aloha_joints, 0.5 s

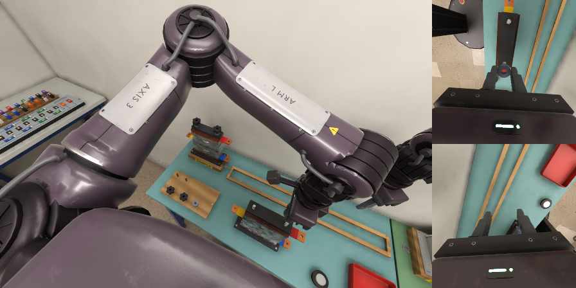R joints 112 43 -127 94 -67 15 19, 518 -264 264, 0 0 -100, -87 -50 0, 52. L joints 111 -1 -104 105 -70 16 106, 345 -78 305, 0 1 -100, 100 0 0, 27. Torso joints 872. Base. Camera 124 35 778, 56 31 -77, 48 -88 0
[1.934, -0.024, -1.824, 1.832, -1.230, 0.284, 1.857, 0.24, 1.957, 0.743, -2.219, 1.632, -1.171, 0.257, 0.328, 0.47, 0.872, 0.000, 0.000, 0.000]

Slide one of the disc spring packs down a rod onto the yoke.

[1.846, -0.152, -1.900, 1.690, -1.172, 0.222, 1.842, 0.00, 1.954, 0.741, -2.218, 1.635, -1.169, 0.252, 0.334, 0.47, 0.874, 0.000, 0.000, 0.000]
